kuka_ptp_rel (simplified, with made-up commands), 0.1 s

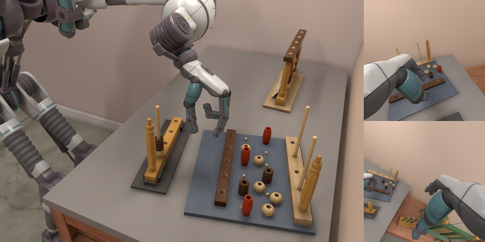R joints 130 64 -50 105 -98 107 -144, 644 -391 512, 0 0 -100, 100 0 0, 119, tips 21 -14 152, 30 130 154, 6 130 155. L joints 123 31 -92 110 51 -73 107, 764 -75 157, 8 -36 -93, -97 -23 0, 20, tips 22 -30 153, 22 -86 155, 9 -54 92. Torso joints 377. Base. Camera 1012 -674 627, -38 73 -57, 89 46 0

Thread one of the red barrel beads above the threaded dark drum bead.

R: PTP_REL {A1 0.18, A2 -0.07, A3 0.05, A4 -0.09, A5 0.02, A6 0.13, A7 -0.03}
L: PTP_REL {A1 -0.05, A2 -1.95, A3 -0.10, A4 -4.05, A5 0.46, A6 1.43, A7 -1.62}
SET_torso({t1 -1.3})
